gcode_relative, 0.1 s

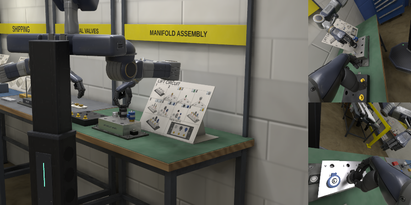R 483 26 142, 0 -1 -100, -53 85 -1, 24, tips 15 28 124, 24 67 125, 6 67 125, -10 42 57, -22 42 51. L 433 307 180, 0 0 -100, -12 99 0, 50, tips 15 -14 125, 24 -79 125, 7 -79 125, -10 -40 66, -22 -39 60. Base. Camera -1443 -1138 571, 88 45 -18, 45 -89 0

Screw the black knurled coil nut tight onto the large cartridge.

T1 G91 G1 X-0.4 Y0.4 Z0.0 A-0.2 B0.0 C-10.6 S9.0
T2 G91 G1 X0.0 Y0.0 Z0.0 A0.0 B0.0 C0.0 S50.2
